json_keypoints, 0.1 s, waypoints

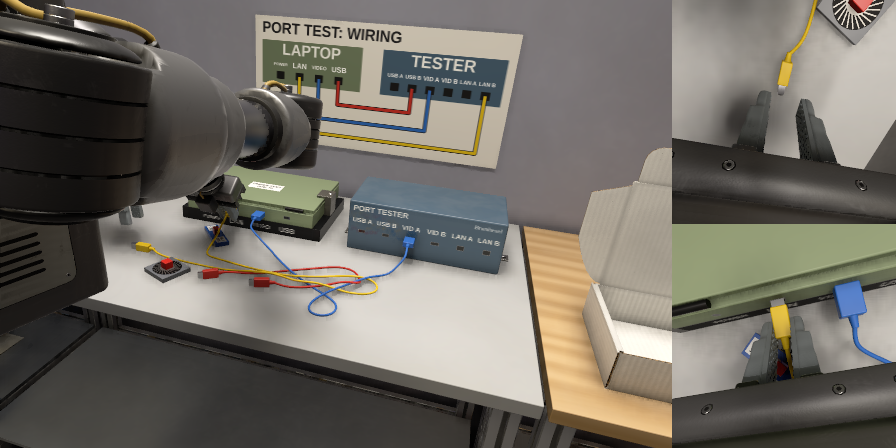R 583 166 47, 57 20 -80, 34 -94 0, 14. L 408 245 76, 4 -9 -100, -93 -37 -1, 26. Base. Camera -65 -561 476, 75 52 -42, 59 -81 6
{"right": {"points": [515.1, 142.0, 142.9, 577.6, 182.3, 47.2, 589.0, 150.5, 47.2]}, "left": {"points": [403.5, 255.9, 195.1, 387.1, 236.8, 75.5, 429.6, 253.8, 75.8]}, "base": [0.0, 0.0, 0.000]}

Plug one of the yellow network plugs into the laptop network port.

{"right": {"points": [517.5, 142.7, 142.5, 582.4, 176.6, 46.9, 589.2, 157.8, 47.0]}, "left": {"points": [404.6, 255.9, 194.8, 388.1, 236.8, 75.2, 430.7, 253.8, 75.4]}, "base": [0.2, 0.0, 0.000]}
